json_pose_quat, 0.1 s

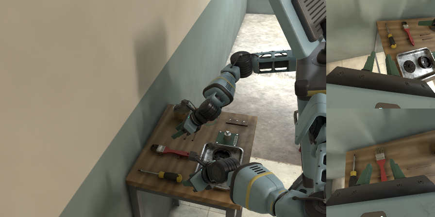R 581 67 128, 71 1 -70, 0 -100 -1, 50. L 438 367 179, 64 -30 -70, -41 -91 1, 30. Base. Camera 209 1133 1053, 30 -76 -57, -94 -33 -7
{"right": {"position": [0.581, 0.067, 0.128], "rotation": [0.003, -0.923, 0.000, -0.385], "gripper": 0.050}, "left": {"position": [0.438, 0.367, 0.179], "rotation": [0.084, 0.902, -0.195, 0.375], "gripper": 0.030}, "base": [0.000, 0.000, 0.000]}

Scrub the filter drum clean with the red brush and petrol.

{"right": {"position": [0.582, 0.068, 0.115]}}
